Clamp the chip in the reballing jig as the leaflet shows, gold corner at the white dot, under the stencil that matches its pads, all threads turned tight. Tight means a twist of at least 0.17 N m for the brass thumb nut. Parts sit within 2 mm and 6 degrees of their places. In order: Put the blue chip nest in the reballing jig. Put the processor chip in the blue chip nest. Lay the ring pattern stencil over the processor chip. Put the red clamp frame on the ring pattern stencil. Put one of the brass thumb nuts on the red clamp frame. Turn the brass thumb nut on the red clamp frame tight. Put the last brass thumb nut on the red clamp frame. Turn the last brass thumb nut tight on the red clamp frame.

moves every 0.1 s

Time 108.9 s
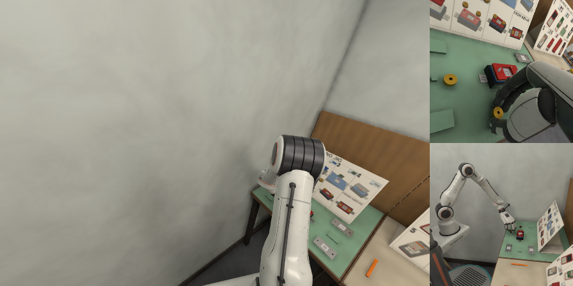C533 R600701376503600500598497482022t521544676i534587678m509587678r486557594l470555585e548554319

Rt500505500i500495500m500495500
Rt500501499i500499499m500498499
Rt501506497i499497498m500495498r500500497l500501497
Rt501512496i499494498m500494497r500500496l501501496
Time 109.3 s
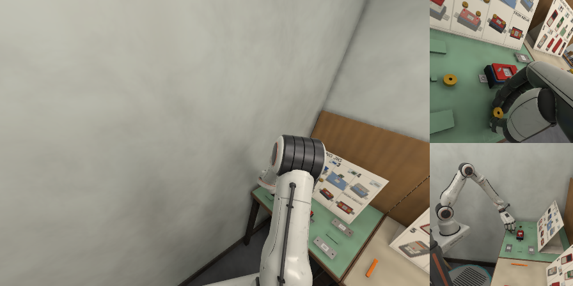C533 R600701376503600499598497482017t522546676i534584678m509584678r486557592l469556583e548554319

Rt501514496i499494498r500500496
Ri499494498m500494497r500500496l501501496
Rr500500496
Rr500500496l501501497
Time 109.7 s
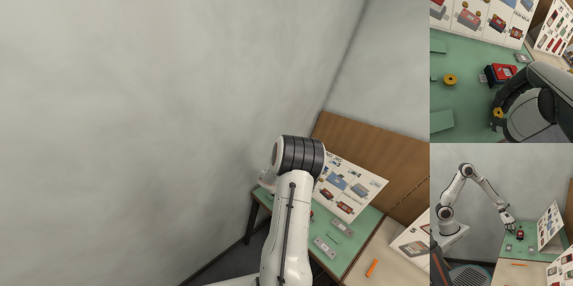C533 R600701376503600499598497482015t522547676i534583677m509583677r486557587l470557578e548554319

Rr500501496l500501497
R500498499
R500492499m499494498r499501496l500501497
R500484499
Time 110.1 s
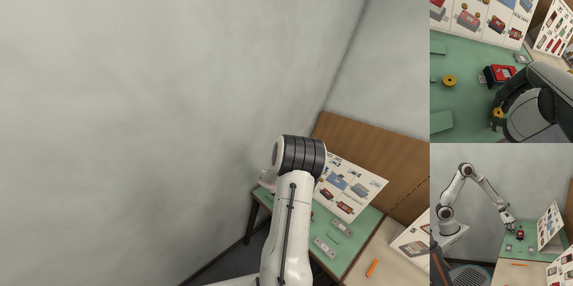C533 R600700376503600499598497482015t522547676i534583677m509583677r486558584l470558576e548553318

R500474499r499501497l500501497
R501469499500499500500
R507472497500496500500i499494498r500502498l500501498
R515479494500493500500
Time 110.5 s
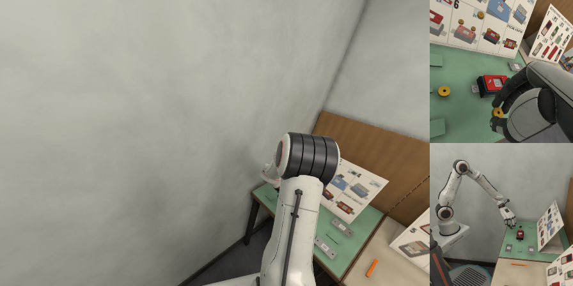C533 R603687375504600500599496486015t522547676i534583677m508583678r486560580l469559572e546547310

R524489491500490501500
R532495489500486500500
R542498486500482500500
R546499484501480500500
